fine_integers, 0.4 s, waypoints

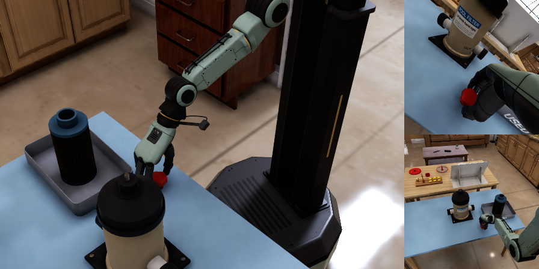R 521 117 39, 0 0 -100, 94 35 0, 47, tips 20 23 148, 31 88 150, 8 89 150, -13 48 80. Camera 904 1093 1155, -35 -65 -67, -88 47 1
52129,11719,3936,-17967,-25765,41,4667,1960,2279,14845,3055,8820,14969,794,8893,14953,-1345,4833,8037

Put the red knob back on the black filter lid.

52129,11707,3881,-17974,-25765,42,2546,2256,6027,13753,2854,6958,14578,696,7144,14460,-1345,4835,7624
